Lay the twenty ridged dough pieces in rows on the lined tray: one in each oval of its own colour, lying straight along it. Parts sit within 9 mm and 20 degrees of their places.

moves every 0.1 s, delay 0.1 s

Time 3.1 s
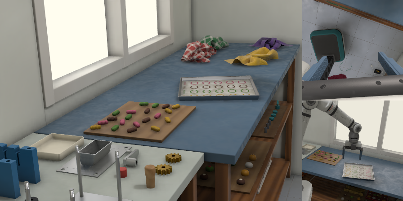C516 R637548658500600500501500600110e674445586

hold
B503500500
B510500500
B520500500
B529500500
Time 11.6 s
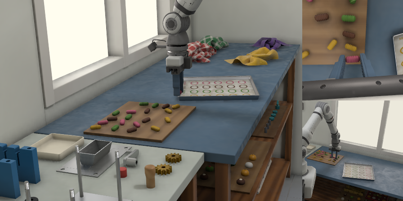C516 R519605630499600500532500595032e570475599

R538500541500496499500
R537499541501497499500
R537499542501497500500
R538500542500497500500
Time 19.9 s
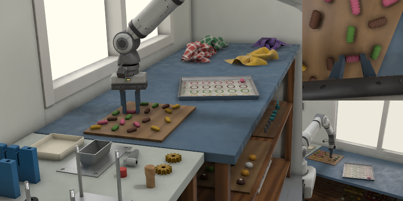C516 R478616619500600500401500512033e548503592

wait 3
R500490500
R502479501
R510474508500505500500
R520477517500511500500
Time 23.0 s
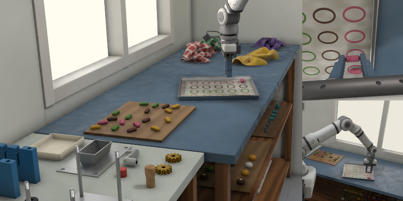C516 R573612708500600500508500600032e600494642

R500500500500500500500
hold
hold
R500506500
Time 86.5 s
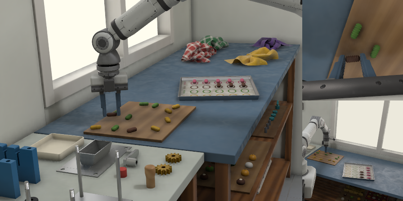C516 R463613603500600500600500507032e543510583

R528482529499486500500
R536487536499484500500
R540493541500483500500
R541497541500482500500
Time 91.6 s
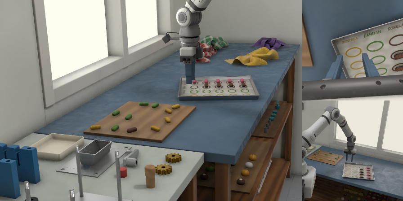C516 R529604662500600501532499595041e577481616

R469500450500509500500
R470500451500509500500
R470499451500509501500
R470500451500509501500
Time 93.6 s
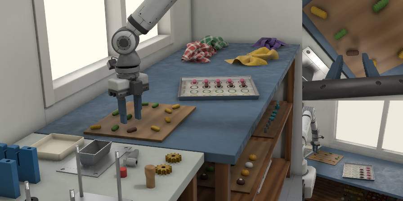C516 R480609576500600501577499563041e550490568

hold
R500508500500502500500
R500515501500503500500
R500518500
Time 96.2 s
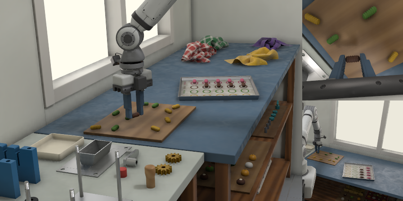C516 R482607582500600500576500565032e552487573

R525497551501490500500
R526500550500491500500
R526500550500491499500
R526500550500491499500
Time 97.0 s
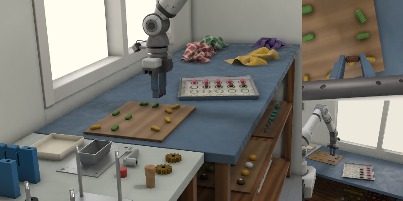C516 R503604625500600500555500583032e563482595

R526500551500491500500
R526499550501491500500
R526500550501491500500
R525500550500490500500
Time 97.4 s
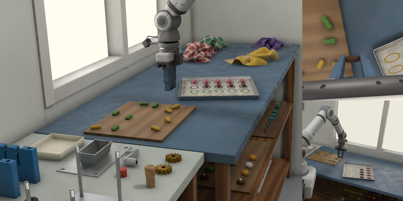C516 R512604645500600500545500590032e568483606

R525500550500490500500
R526500550500491500500
R526500550501491500500
R526503550501491500500
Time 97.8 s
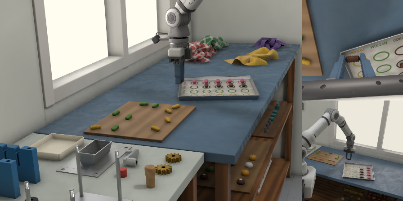C516 R522604666500600499532501595032e574486617

R525506549500491499500
R524511547500491500500
R522514543500491500500
R518517533501492500500
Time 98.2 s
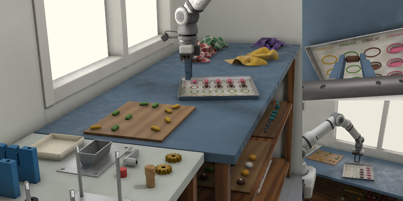C516 R532607686500600499520501598032e579493628

R511515522501494500500
R505510511501496500500
hold
hold
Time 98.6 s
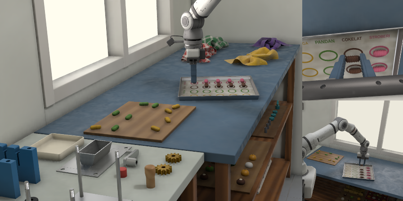C516 R537612696500600500511500599032e581501634

hold
hold
hold
R500505500
R500511500
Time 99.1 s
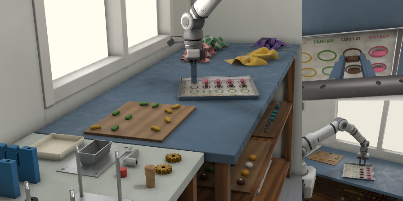C516 R537613696500600500510500599032e581501634

R500513499
R500510500
R500506500
R500503500500500500510
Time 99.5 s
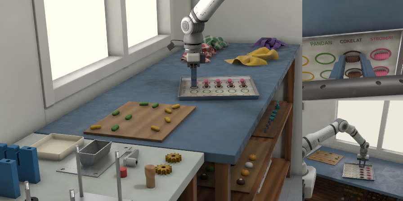C516 R537617696500600500510500599032e580503635

R500501500
hold
hold
hold
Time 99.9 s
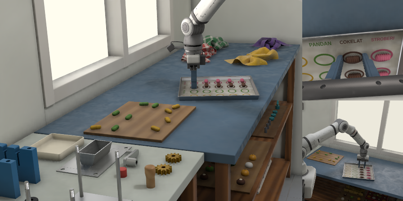C516 R537618696500600500510500599042e580504636

hold
R500488500
R499476498
R494471490500502500500
R487475480500504500500
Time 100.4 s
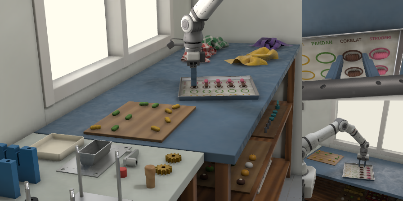C516 R536613696500600500510500599042e581501635

R479481469500506500500
R473486460500506500500
R471492455499507500500
R470497454499507500500
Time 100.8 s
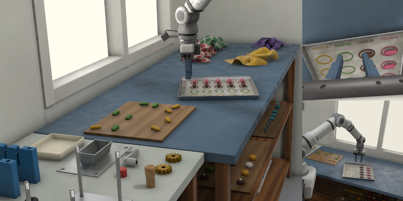C516 R529605685500600501517499599042e578493627

R470500455500507500500
R470499455500507500500
R470499454500507500500
R470500455499507500500
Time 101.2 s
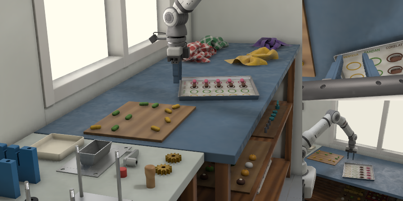C516 R518604666500600500527500596042e572488617

R470501455499506500500
R471503455500506500500
R472505457500507500500
R474507461500507500500
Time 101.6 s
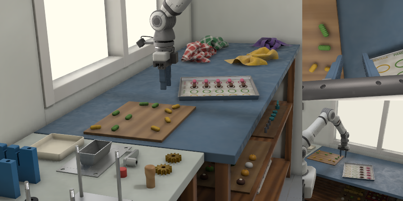C516 R506605647500600500536500593042e565487607

R480508470499506500500
R486507480500504501500
R493504490
R498502497500501500500
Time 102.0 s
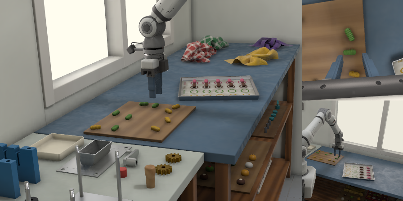C516 R498608634500600500543500590042e560489601

hold
hold
hold
R501507500500501500500
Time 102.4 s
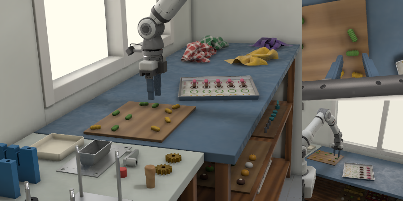C516 R498608634500600500544500590042e559489600

R501515500500502500500
R501519500
R500515500
R500510500
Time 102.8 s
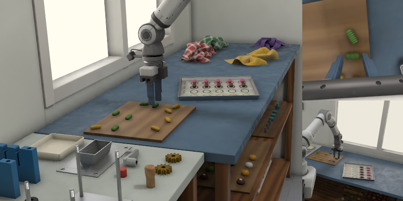C516 R498614634500600500546500589042e558492601

R500506500
hold
hold
R500500499500500500497
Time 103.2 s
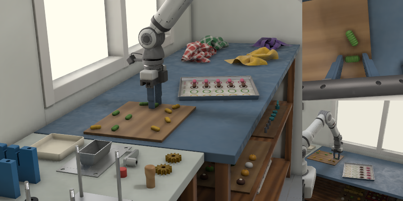C516 R498616634500600500546500589042e557494601

R500500500500500500496
R500500500
R500500500500500500497
hold
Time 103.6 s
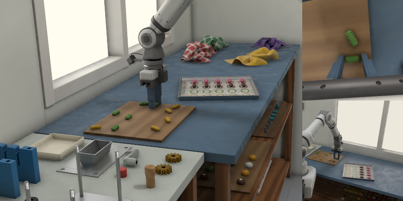C516 R498616634500600500546500589035e557494601

R500500500500500500497
hold
hold
hold
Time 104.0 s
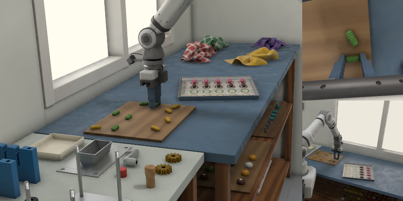C516 R498616634500600500546500589032e557494601

hold
R501489500
R502479501
R512474505500499501500
R524478511500497500500
R538482518500495500500
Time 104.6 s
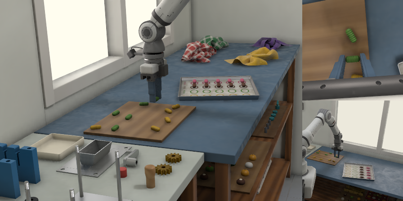C516 R498611634500600500546500589032e560490601

R548487522500494500500
R554493525499494500500
R555497526500493500500
R555499526500493500500
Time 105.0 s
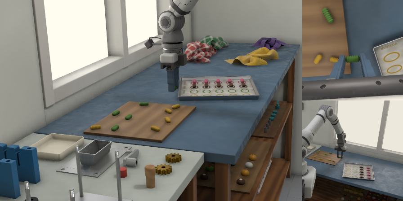C516 R517605643499600500538500592032e570480606

R555499525500493499500
R555499525500494499500
R555500525500494499500
R555500525500494500500
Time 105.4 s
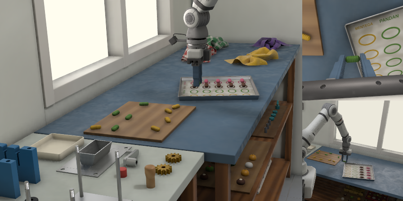C516 R538605654500600500530500596032e581475612

R555501525500494500500
R555503526500494500500
R554505525501493499500
R552510524501493499500
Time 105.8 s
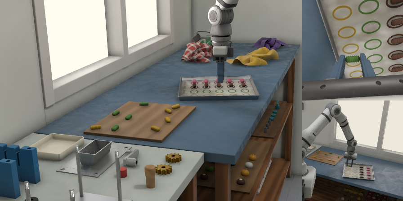C516 R560605665499600499521501598032e593472620

R547514521500494500500
R536517517500495500500
R524515511500496500500
R512510505
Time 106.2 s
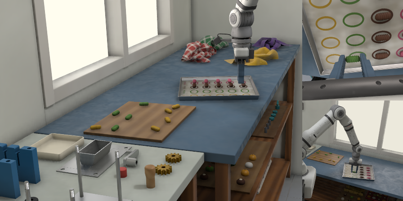C516 R579610674499600500513501599032e602475628

hold
hold
hold
hold
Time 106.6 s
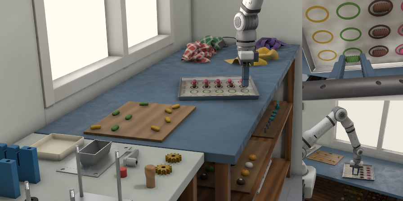C516 R582613676499600500511501599032e603476630

hold
R500506500
R500511500
R500513500
R500509500
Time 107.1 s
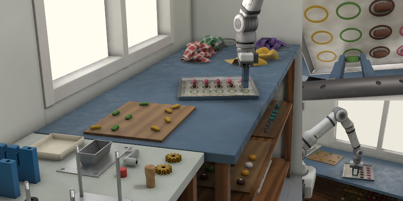C516 R582615675500600500511501599032e602478631

R500506500
R500503500500500500509
hold
hold
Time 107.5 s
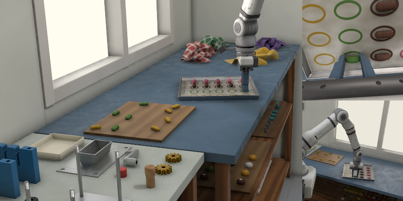C516 R582618676500600500511501599032e602480632

hold
hold
hold
R500488500
R498477499
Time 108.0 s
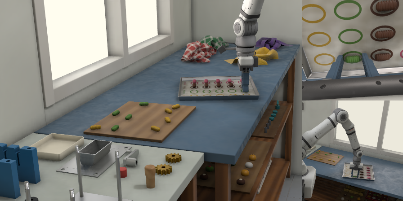C516 R582618675500600499511501599041e602480632

R490471497501505500500
R481475493500510499500
R469481490500515499500
R461486487500518500500
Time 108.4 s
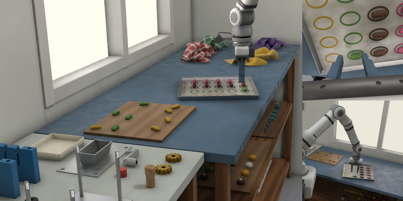C516 R577607674500600500520500598041e602474626

R457492485500520500500
R457497484500520500500
R456500484500519500500
R456500485500519501500
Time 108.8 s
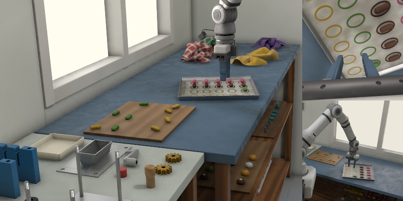C516 R560604667501600500545499589041e594473621

R456500485500519501500
R457500485500519500500
R456500484499519500500
R456500484500520500500
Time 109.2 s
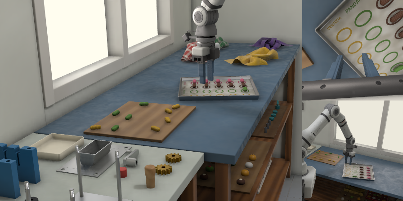C516 R543604660501600500567499574041e584475616

R457500485500520501500
R457500485500519501500
R456500485500519501500
R456500485500519500500
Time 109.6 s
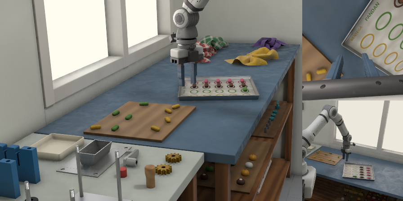C516 R525604654500600500585500553041e576479612

R456500485500519500500
R457500485500519500500
R456501484500519501500
R457503484500520501500
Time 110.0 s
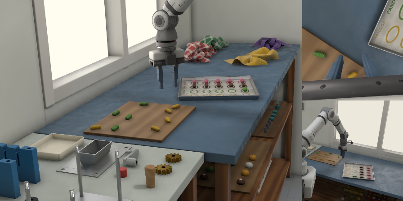C516 R510604648500600500595499532041e567485607

R459506485500520500500
R463507488500519500500
R471508490500516500500
R481507493500512501500
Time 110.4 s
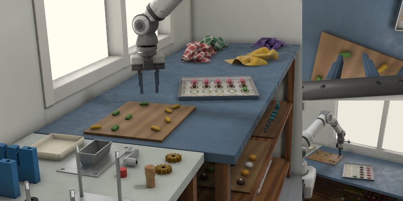C516 R492607641501600500600499502041e558494604

R491504497500507501500
R497501499
R500500500
hold
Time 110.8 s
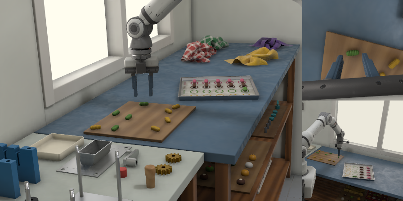C516 R488608639500600500600500494041e555498603

hold
R500508500500499500500
R500515500
R500519500500499500500
R500514501500499500500
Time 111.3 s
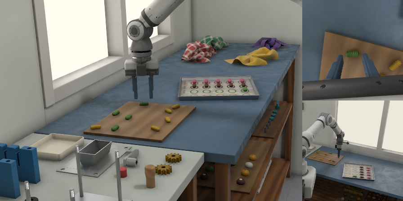C516 R488611639500600500600500495041e555500603

R501510500
R500506500
R500503500
hold
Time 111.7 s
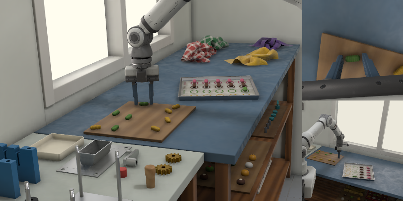C516 R488616640500600500600500495041e554503604

hold
R501500500500500500497
R500500500500500500496
hold
R500500500500500500497
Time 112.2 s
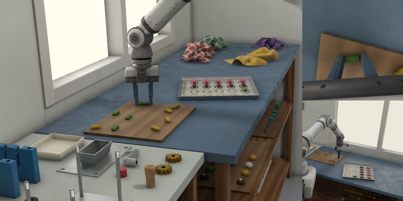C516 R488616640500600500600500495037e553503604

hold
R501500499500500500497
R500499500
hold
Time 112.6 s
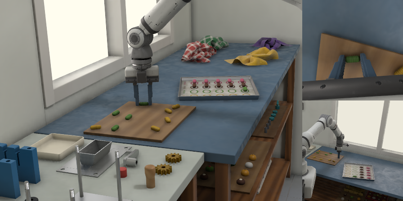C516 R488616639500600500600500495032e553503604

hold
hold
R501490500
R502480500500499500500
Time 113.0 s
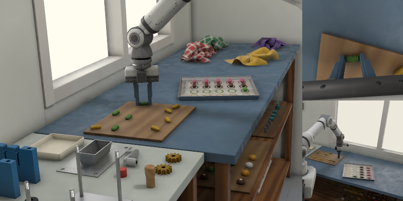C516 R488616640500600500600500495031e553503604

R509474504500494500500
R518477508500489500500
R530482513500484500500
R537487515500481500500
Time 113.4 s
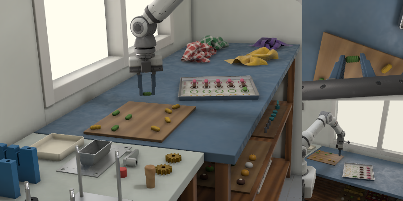C516 R493607642500600500600500506031e557496604

R542493517500479500500
R542497518500479500500
R543500518500479500500
R543499517500479500500
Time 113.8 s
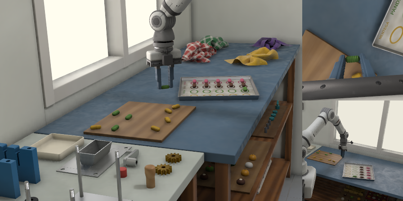C516 R509605649500600500594500534031e566487607

R543500517500479499500
R542500518500479499500
R542500518500479500500
R543499518500479500500
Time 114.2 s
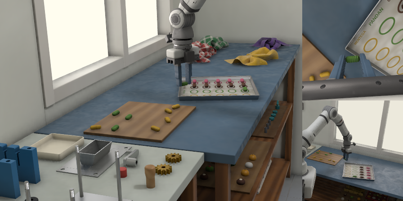C516 R526605657500600500580500560031e574481612

R543499518500479500500
R542500517500479499500
R542500517500479499500
R542500518500479500500
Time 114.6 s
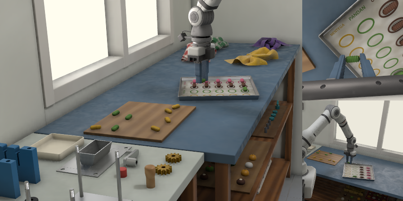C516 R541605663500600500562500578031e583477617

R543502518500479500500
R542506518500479500500
R540510517500479500500
R537514515500480500500
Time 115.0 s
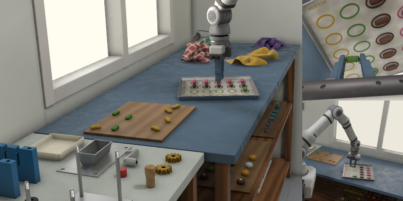C516 R560606672499600500534500594031e591476622

R528517511500482499500
R519516507501486499500
R509510504501492500500
hold
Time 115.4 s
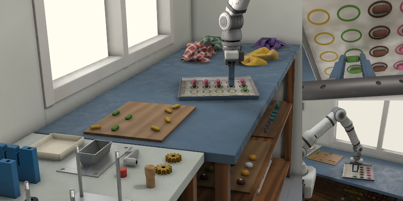C516 R570612677500600500511500599031e596479628

hold
hold
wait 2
R500505500
R500511500
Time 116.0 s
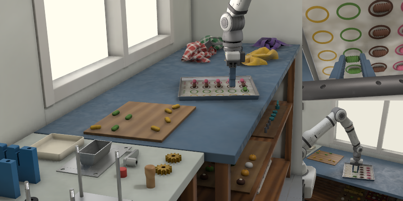C516 R570613677500600500511500599031e596479629

R500513500
R500509500
R500505500
R500503500500500500510
